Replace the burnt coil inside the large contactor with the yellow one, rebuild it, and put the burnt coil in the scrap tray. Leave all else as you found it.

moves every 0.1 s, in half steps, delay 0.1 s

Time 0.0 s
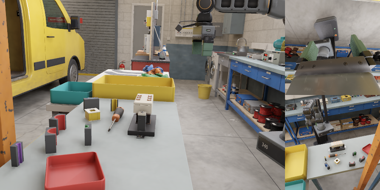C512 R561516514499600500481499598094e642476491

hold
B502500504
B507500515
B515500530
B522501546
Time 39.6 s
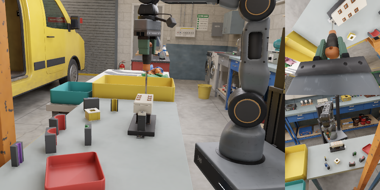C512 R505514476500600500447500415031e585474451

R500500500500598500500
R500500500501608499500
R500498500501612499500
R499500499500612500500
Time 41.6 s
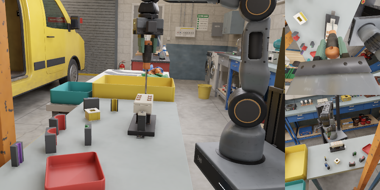C512 R505513476500600500598500520031e585474451

R500500500500604500500
R500500500500592500500
R500500500501556499500
hold
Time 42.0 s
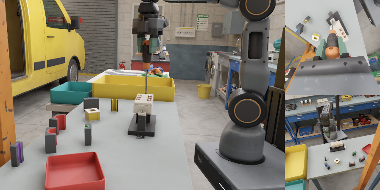C512 R505513476500600500582500443031e585474451

hold
R500500500500500500500
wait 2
R500510500
R500520500500494500500
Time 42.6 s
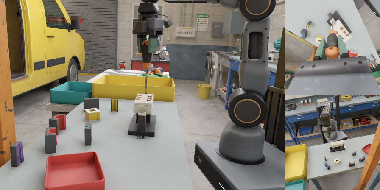C512 R505513476500600500580500440031e585474451

R500516500499462501500
R500506500499428501500
R499504499500402500500
R499504499500392500500
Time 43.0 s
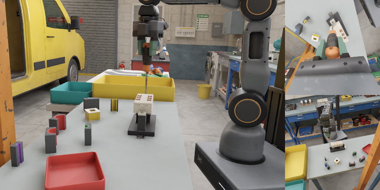C512 R505515476500600500593501463031e586474450

R500504500499386501500
R499504501497386500500
R499504501499386499500
R499504499500386500500
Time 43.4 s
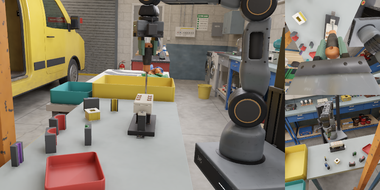C512 R505515476499600500591500541031e586474450

R500504500499386501500
R500504500499386501500
R500504500497388500500
R499504499500386500500
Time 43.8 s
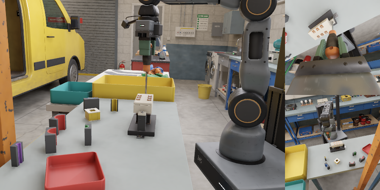C512 R505515476500600500531500595031e586474450

R499504499500384500500
R500504500497386500500
R500504500497388500500
R500504500499386501500
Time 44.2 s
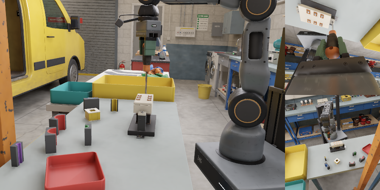C512 R505515476500600500451500587031e585474450

R500504500500386500500
R500504500499386499500
R500504500499386499500
R500504500499386501500
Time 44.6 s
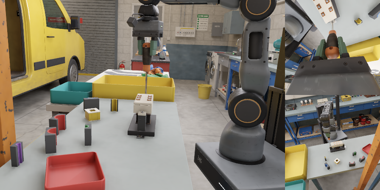C512 R505515476500600500403500524031e585474451

R500504500499384501500
R500504500499386499500
R499504499499394499500
R500504500500408500500
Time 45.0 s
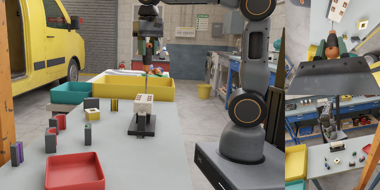C512 R505515476500600500417500444031e585474451

R500506500500442500500
hold
hold
hold
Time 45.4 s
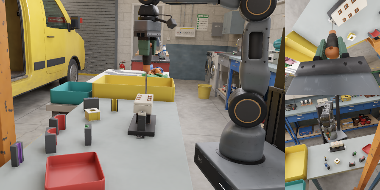C512 R505515476500600501448501414031e585474450

R500494500
R500484500499506499500
R500484500500538500500
R499492501500572500500
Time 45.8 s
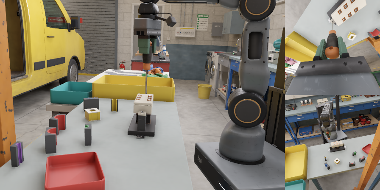C512 R505513476501600500444500417031e585474451

R500498500500596500500
R500500500500608500500
R500500500501612499500
R500500500501612499500
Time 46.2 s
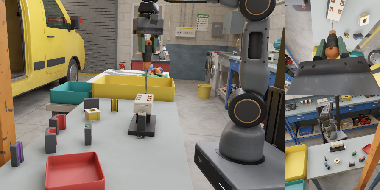C512 R505513476500600500403500474031e585474451

R500500500501612499500
R500500500500612500500
R500500500500612500500
R500500500501612499500
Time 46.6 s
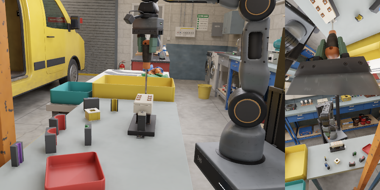C512 R505513476500600499415500553031e585474451

R500498500501614499500
R500498500500612500500
R500500500500614500500
R500500500500614500500
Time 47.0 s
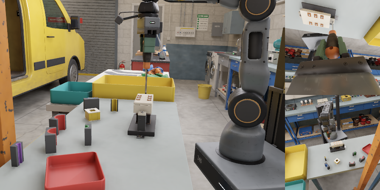C512 R505513476500600499482500598031e585474451

R500500500501612499500
R500500500501612499500
R500500500500612500500
R500500500500612500500
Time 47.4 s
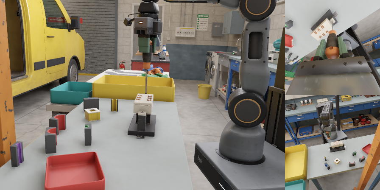C512 R505513476500600500560500580031e585474451

R500498500500614500500
R500498500501614499500
R500500500501612499500
R500500500500610500500
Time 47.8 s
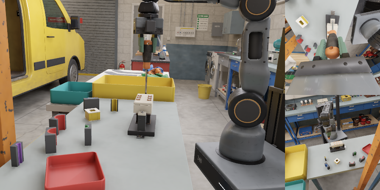C512 R505513476500600500600500510031e585474451

R500500500500604500500
R500498500501592499500
R500500500501556499500
R500500500
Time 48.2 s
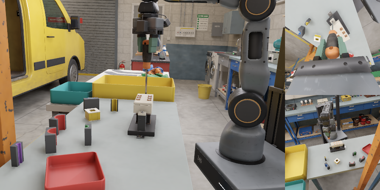C512 R505513476500600500582500443031e585474451

hold
R500498500500500500500
hold
R500502500
R500512500
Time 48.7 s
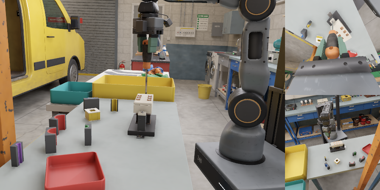C512 R505513476500600500580500440031e585474451

R500520500501494501500
R500514500501464501500
R500506500499428501500
R499506501497402500500
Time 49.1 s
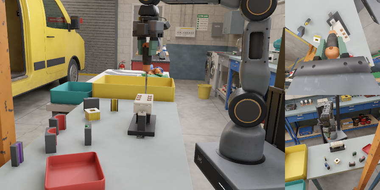C512 R505515476500600501589501455031e586474450

R497506500500392500500
R499506499500388500500
R500504500499386501500
R499506501497386500500
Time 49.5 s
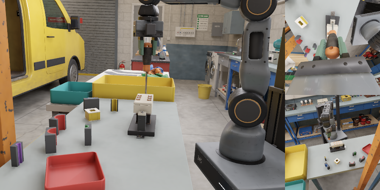C512 R505515476499600501595500531031e586474450

R497506500499386501500
R499506499500386500500
R500504500499386501500
R500506500499386501500
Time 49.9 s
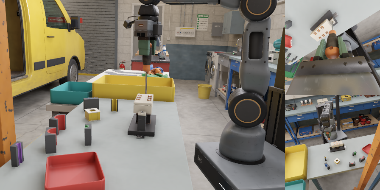C512 R505515476499600500541500591031e586474450

R500506500499386501500
R499506499500386500500
R497504500499386499500
R499506501499386499500
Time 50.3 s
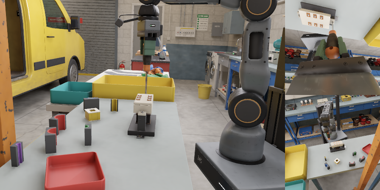C512 R505515476500600500461500592031e586474450

R500506500499386501500
R500506500499386501500
R500504500500386500500
R500506500499386499500
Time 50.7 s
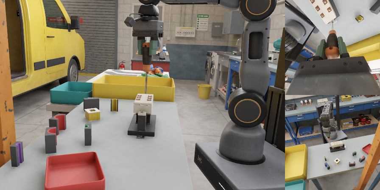C512 R505515476500600500406500533031e585474451

R500506500499386501500
R500506500499386499500
R499504501499388499500
R500506500500394500500
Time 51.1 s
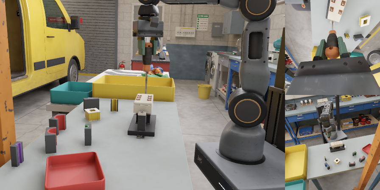C512 R505515476501600500411501454031e585474451

R500506500500406500500
R500506500500442500500
hold
hold
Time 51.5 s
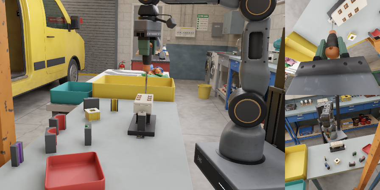C512 R505515476500600500448501415031e585474450

hold
R499494501
R499484501500506500500
R500484500500538500500
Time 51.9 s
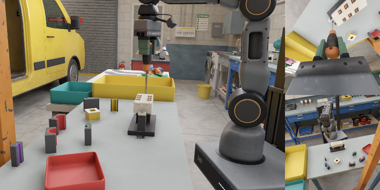C512 R505514476501600500448501415031e585474451

R500494500500572500500
R500500500500596500500
R500500500501608499500
R500498500501612499500
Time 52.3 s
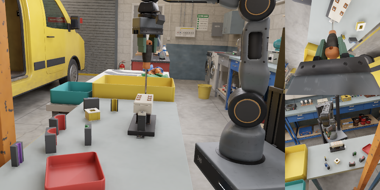C512 R505513476500600500407500464031e585474451

R499500499500612500500
R500500500500612500500
R500500500500612500500
R500500500500612500500
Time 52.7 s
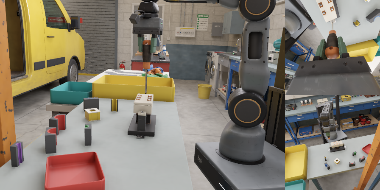C512 R505513476500600500406500534031e585474451

R500500500501614499500
R500498500501612499500
R500498500500612500500
R500500500500612500500
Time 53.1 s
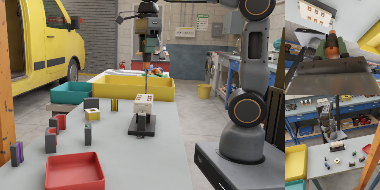C512 R505513476500600500462500592031e585474451

R500500500500614500500
R500500500500614500500
R500500500500612500500
R500500500501612499500
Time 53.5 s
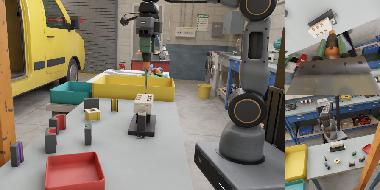C512 R505513476499600500552501586031e585474450

R500500500501612499500
R500498500500612500500
R500498500500612500500
R500500500500612500500
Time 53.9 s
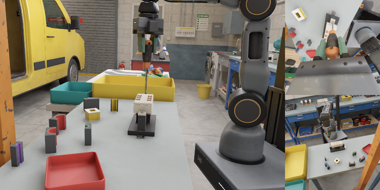C512 R505513476499600500595501530031e585474450

R500500500500612500500
R500500500501604499500
R500500500501590499500
R500500500500556500500
